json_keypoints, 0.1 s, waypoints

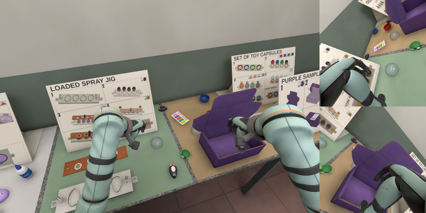R 466 -177 983, 0 0 -100, 98 20 0, 35, tips 13 7 96, 13 71 94, 5 37 63. L 458 153 930, 1 0 -100, -96 28 0, 34, tips 13 -6 96, 13 -69 93, 5 -37 63. Base. Camera 128 13 1408, 73 12 -67, 15 -99 -1
{"right": {"points": [465.8, -177.4, 1103.3, 439.1, -182.8, 983.3, 492.6, -172.1, 983.3], "thumb": [13.1, 6.5, 95.6], "index": [12.8, 70.6, 94.5], "middle": [5.3, 36.9, 62.8]}, "left": {"points": [457.3, 152.3, 1049.6, 432.0, 160.2, 929.5, 484.0, 145.1, 929.7], "thumb": [13.0, -6.3, 95.6], "index": [12.9, -69.4, 93.2], "middle": [5.3, -36.8, 62.8]}, "base": [0.0, 0.0, 0.000]}

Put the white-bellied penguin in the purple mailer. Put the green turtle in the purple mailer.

{"right": {"points": [462.1, -144.4, 1082.0, 442.3, -150.7, 961.9, 483.8, -137.8, 962.2], "thumb": [13.1, 10.0, 90.5], "index": [12.6, 68.3, 91.3], "middle": [5.3, 35.9, 62.6]}, "left": {"points": [448.3, 125.1, 1042.1, 426.5, 134.9, 921.9, 471.5, 113.7, 922.3], "thumb": [12.9, -12.1, 92.1], "index": [12.8, -67.8, 92.5], "middle": [5.4, -36.8, 62.6]}}
